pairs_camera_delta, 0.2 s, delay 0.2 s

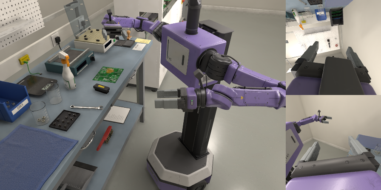R -143 -306 1181, 28 63 -73, -95 6 -31, 94. L 58 13 778, -99 3 15, -14 31 -94, 94. Camera 907, -1 -80 -60

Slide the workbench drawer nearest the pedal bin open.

R: position x=+0 y=+0 z=+0 | L: position x=-20 y=+12 z=+18 rotation rx=-4.5 ry=+2.9 rz=-0.4 grip=-28
